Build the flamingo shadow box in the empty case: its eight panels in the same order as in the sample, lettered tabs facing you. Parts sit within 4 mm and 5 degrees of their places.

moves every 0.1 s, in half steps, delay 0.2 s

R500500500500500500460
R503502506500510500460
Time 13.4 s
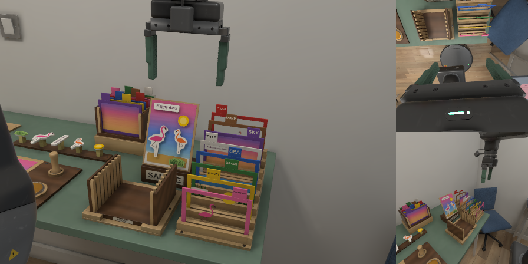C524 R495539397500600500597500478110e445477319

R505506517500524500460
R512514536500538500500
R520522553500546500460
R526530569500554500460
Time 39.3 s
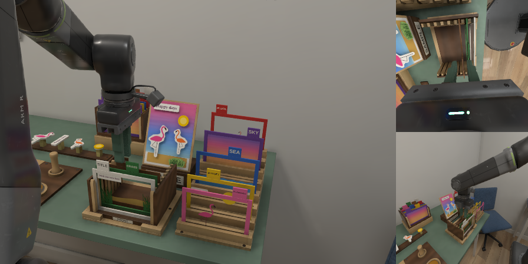C524 R461591422501600500473501404022e443481347

R570448473
R589480466
R596504462
R599518462
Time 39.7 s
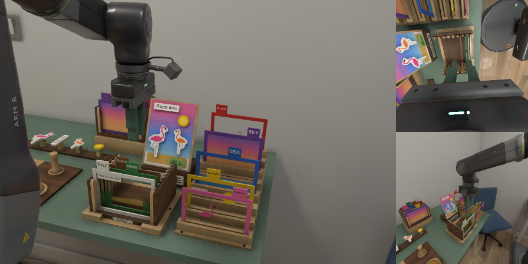C524 R474577417500600501473501404022e446479337

R599522462
R597524464500500500500
R596526462
R596528462
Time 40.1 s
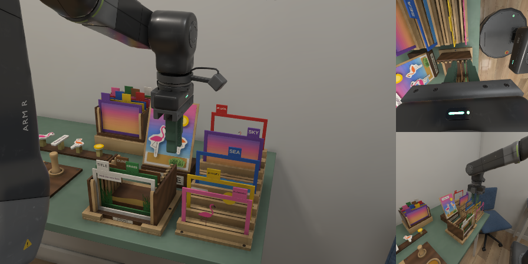C524 R495581409500600501473501404022e452479339

R595530463499500499500
R592536466
R583542469
R560546476
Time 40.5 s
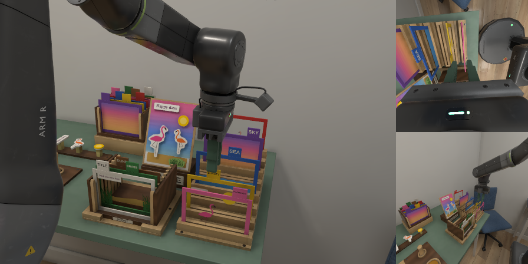C524 R516588401500600500473500404022e461482344

R536546486
R514538492
R503526497
hold
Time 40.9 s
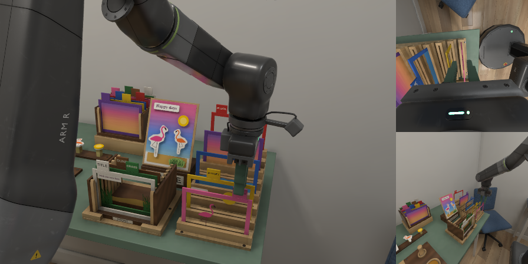C524 R525597398500600500473500404022e468484349

R497502500
hold
hold
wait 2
R496498498
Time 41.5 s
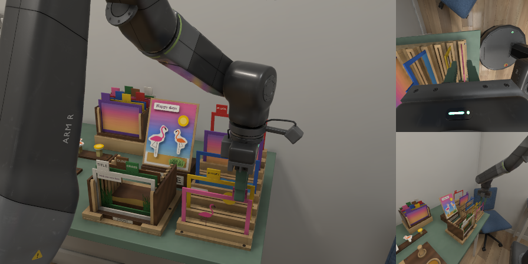C524 R525599398500600500473500404022e468485350

hold
hold
hold
R499498499500500500478
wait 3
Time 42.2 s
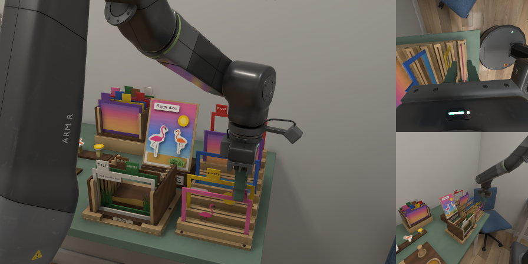C524 R525599398500600500473500404022e468485350

hold
hold
R499490499
R499470499
R499440499
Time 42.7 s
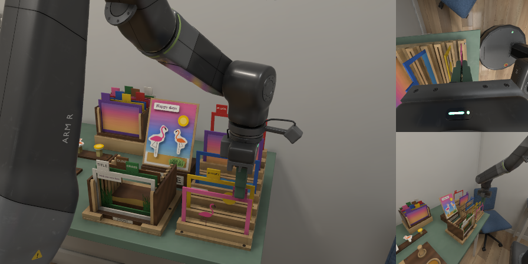C524 R525599398500600500473500404002e468485350

R499412499
R499394499
R499386499
R496386504
